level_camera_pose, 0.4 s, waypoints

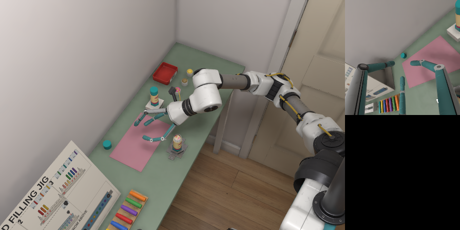R -106 1018 688, -78 62 2, 62 78 -1, 52, tips 0 -32 199, 28 16 199, -28 16 199. Base. Camera 1161, 0 81 59, 100 0 0
R473755422422562502562578499052t500500500i500500500m500500500 B500500500

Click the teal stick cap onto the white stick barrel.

R437776423424564508564577493053
